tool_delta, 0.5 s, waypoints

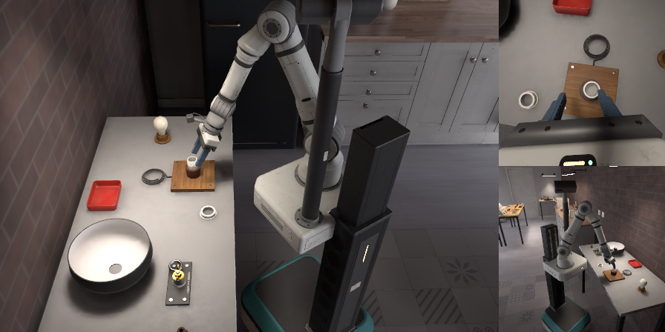R -168 1073 1249, -43 89 -13, -28 0 96, 61. Base. Camera 1191, 1 67 75, 100 -2 0

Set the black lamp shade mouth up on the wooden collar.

R574382470513500484479 B500500500
